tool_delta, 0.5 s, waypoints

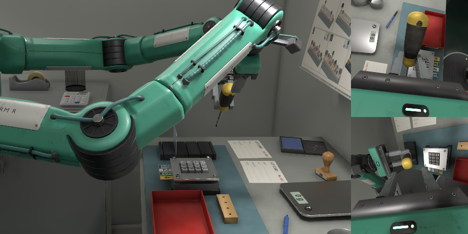R 140 242 1050, -7 71 70, 6 70 -71, 55. L 131 339 1158, 6 75 -66, -100 0 -8, 26. Base. Camera 559, 1 31 95, 100 -3 0

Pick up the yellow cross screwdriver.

R500500500500500500500 L505502496500505500474 B500500500
